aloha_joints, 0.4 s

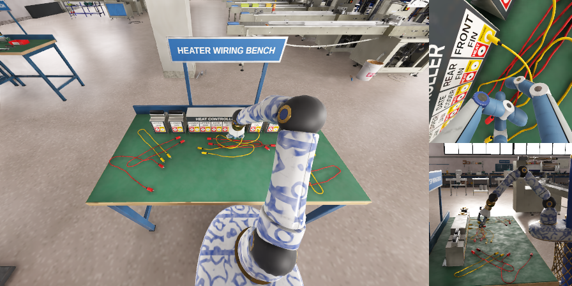R joints 16 36 27 103 -50 24 -134, 640 27 81, 46 -3 -89, -89 1 -46, 26, tips 0 29 102, 15 9 147, -15 8 146. Torso joints 539. Base. Head 0 49. Camera 18 150 711, 66 0 -75, 0 -100 0
[0.280, 0.625, 0.465, 1.794, -0.866, 0.417, -2.337, 0.18, 0.000, 0.029, 0.102, 0.015, 0.009, 0.147, -0.015, 0.008, 0.146, 0.539, 0.000, 0.000, 0.000, 0.000, 0.851]

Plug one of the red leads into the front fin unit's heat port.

[-0.110, 0.597, 0.184, 1.774, -0.882, 0.628, -1.627, 0.18, 0.000, 0.028, 0.102, 0.015, 0.009, 0.147, -0.015, 0.008, 0.146, 0.539, 0.000, 0.000, 0.000, 0.001, 0.851]
